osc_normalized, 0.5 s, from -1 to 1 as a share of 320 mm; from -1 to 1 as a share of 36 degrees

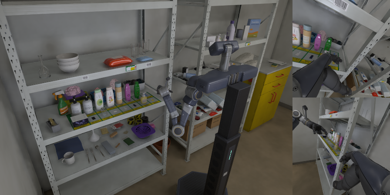R 383 -153 160, -9 54 -83, 68 65 35, 64, tips 15 7 124, 24 86 126, 6 86 126, -10 40 66, -22 39 60. L 388 212 210, 22 -84 -50, -97 -26 0, 90, tips 15 5 125, 24 -99 126, 6 -99 126, -10 -40 66, -22 -39 59. Base. Camera -793 1177 942, 74 -48 -47, -54 -84 0

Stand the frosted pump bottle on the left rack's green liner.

[0.000, -0.002, 0.000, 0.000, 0.000, 0.000, -0.34, 0.000, 0.000, 0.000, 0.000, 0.000, 0.000, 0.000, 0.000, 0.000, 0.000, 0.000, 0.000, 0.000, 0.000, 0.000, 0.000, -0.002, 0.000, 0.000, 0.000, 0.000, -0.87, 0.000, 0.000, 0.000, 0.000, 0.000, 0.000, 0.000, 0.000, 0.000, 0.000, 0.000, 0.000, 0.000, 0.000, 0.000, -0.025, -0.316, -0.003]
